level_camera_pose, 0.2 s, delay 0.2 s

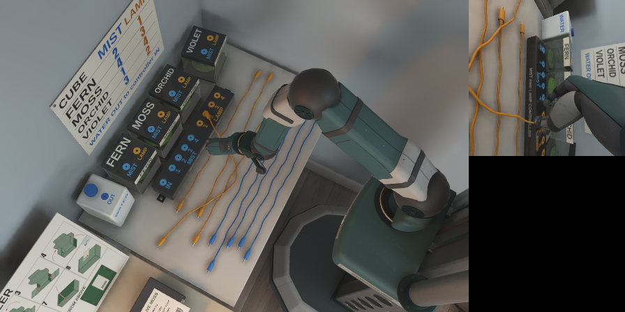R -28 1269 546, -8 82 56, -99 0 -14, 16, tips 15 25 125, 15 68 125, 7 44 74. Base. Camera 1361, 1 93 37, 100 -2 0
R493817386492582556401500486016t500500500i500500500m500500500 B500500500

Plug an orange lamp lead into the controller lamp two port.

R493811389490579561401500483016
